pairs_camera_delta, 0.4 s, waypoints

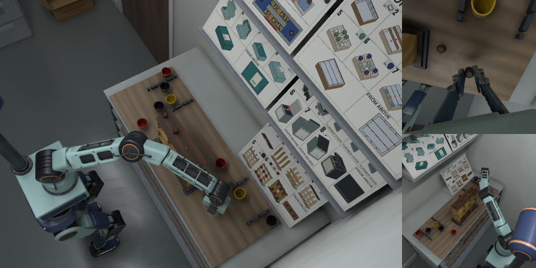R 53 329 1670, -6 43 90, 88 44 -15, 22. Base. Camera 1744, 7 -42 -90

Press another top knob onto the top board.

position x=-9 y=-88 z=-114 rotation rx=+0.1 ry=-0.3 rz=+0.1 grip=-9
